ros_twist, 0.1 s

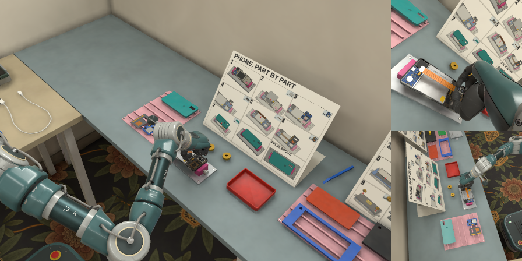R 559 -334 874, 2 0 -100, 100 -9 2, 2, tips 17 34 106, 18 58 108, 6 45 63, -10 43 56, -22 42 50. Base. Camera -52 -857 1798, 54 46 -71, 65 -76 0

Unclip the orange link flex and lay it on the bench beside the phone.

twist: {linear: {x: -0.047, y: 0.003, z: 0.001}, angular: {x: 0.00, y: 0.00, z: 0.00}}
gripper: {position: 0.000}
thumb: {thumb_x: 0.000, thumb_y: 0.000, thumb_z: 0.000}
index: {index_x: 0.000, index_y: 0.000, index_z: 0.000}
middle: {middle_x: 0.000, middle_y: 0.000, middle_z: 0.000}
ring: {ring_x: 0.000, ring_y: 0.000, ring_z: 0.000}
little: {little_x: 0.000, little_y: 0.000, little_z: 0.000}
cmd_vel: {linear: {x: 0.000, y: 0.000}, angular: {z: 0.00}}
